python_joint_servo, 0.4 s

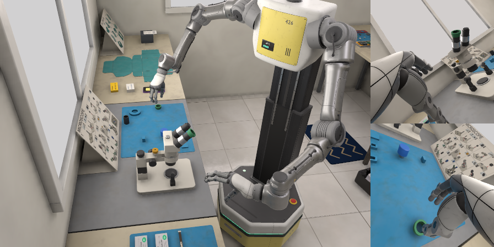R joints -26 72 -30 82 -7 13 65, 320 -624 840, 2 0 -100, 97 23 2, 55, tips 13 15 134, 26 86 136, 6 87 136, -11 43 71. L joints 25 23 -8 63 112 -63 -92, 672 156 928, 30 -68 -67, -27 61 -74, 104, tips 9 10 133, 25 -112 135, 6 -113 135, -11 -113 131. Torso joints 917. Base. Camera 1396 696 1891, -57 -57 -59, -71 70 1
right.servo_j([-0.445, 1.249, -0.522, 1.428, -0.122, 0.219, 1.134])
right.gripper.move(0.055)
right.move_thumb(0.013, 0.015, 0.134)
right.move_index(0.026, 0.086, 0.136)
right.move_middle(0.006, 0.087, 0.136)
right.move_ring(-0.011, 0.043, 0.071)
left.servo_j([0.438, 0.400, -0.135, 1.097, 1.957, -1.091, -1.607])
left.gripper.move(0.104)
left.move_thumb(0.009, 0.010, 0.133)
left.move_index(0.025, -0.112, 0.135)
left.move_middle(0.006, -0.113, 0.135)
left.move_ring(-0.011, -0.113, 0.131)
torso.move(0.917)
base.move(0.000, 0.000, 0.000)

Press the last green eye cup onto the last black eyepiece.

right.servo_j([-0.351, 1.161, -0.587, 1.211, -0.166, 0.337, 1.126])
right.gripper.move(0.056)
left.servo_j([0.438, 0.400, -0.134, 1.097, 1.958, -1.093, -1.607])
left.move_middle(0.007, -0.113, 0.135)
